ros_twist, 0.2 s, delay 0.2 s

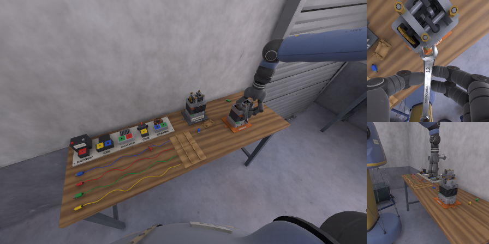R 720 -435 215, 0 0 -100, -42 -91 0, 9, tips 0 -17 158, 15 15 160, -15 15 160. Base. Head -4 47. Camera 136 -13 794, 67 -4 -74, -6 -100 0

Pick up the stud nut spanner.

twist: {linear: {x: 0.006, y: 0.001, z: -0.024}, angular: {x: 0.05, y: -0.04, z: -0.03}}
gripper: {position: 0.000}
thumb: {thumb_x: 0.000, thumb_y: 0.000, thumb_z: 0.000}
index: {index_x: 0.000, index_y: 0.000, index_z: 0.000}
middle: {middle_x: 0.000, middle_y: 0.000, middle_z: 0.000}
cmd_vel: {linear: {x: 0.000, y: 0.000}, angular: {z: 0.00}}
head: {pan: 0.00, tilt: 0.00}
